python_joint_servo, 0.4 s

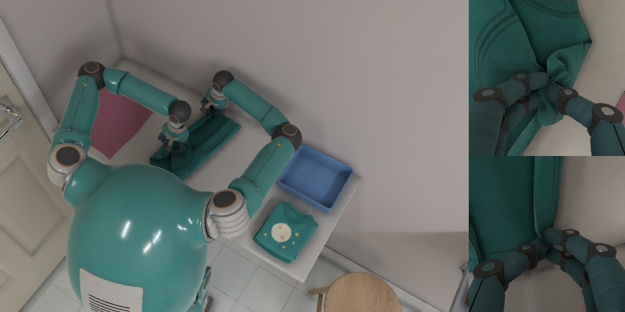R joints 96 41 -67 85 81 -73 -7, 572 -8 834, 13 26 -96, 32 90 29, 0, tips 0 -7 145, 12 5 146, -12 4 146. L joints 107 42 -80 119 90 -96 10, 366 69 852, -1 23 -97, 1 97 23, 0, tips 0 6 143, 12 -6 145, -12 -6 145. Torso joints 413. Base. Camera -416 -403 2280, 49 15 -86, 30 -95 1
right.servo_j([1.675, 0.710, -1.174, 1.477, 1.409, -1.279, -0.118])
right.gripper.move(0.000)
right.move_thumb(0.000, -0.007, 0.145)
right.move_index(0.012, 0.005, 0.146)
right.move_middle(-0.012, 0.004, 0.146)
left.servo_j([1.859, 0.732, -1.396, 2.072, 1.568, -1.682, 0.166])
left.gripper.move(0.000)
left.move_thumb(0.000, 0.006, 0.143)
left.move_index(0.012, -0.006, 0.145)
left.move_middle(-0.012, -0.006, 0.145)
torso.move(0.413)
base.move(0.000, 0.000, 0.000)

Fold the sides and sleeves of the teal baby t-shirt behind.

right.servo_j([1.660, 0.731, -1.188, 1.503, 1.406, -1.241, -0.111])
right.move_thumb(0.000, 0.024, 0.124)
right.move_index(0.012, -0.021, 0.132)
right.move_middle(-0.012, -0.021, 0.131)
left.servo_j([1.845, 0.694, -1.415, 2.042, 1.556, -1.681, 0.237])
left.move_thumb(0.000, -0.019, 0.126)
left.move_index(0.012, 0.014, 0.134)
left.move_middle(-0.012, 0.014, 0.134)
torso.move(0.414)
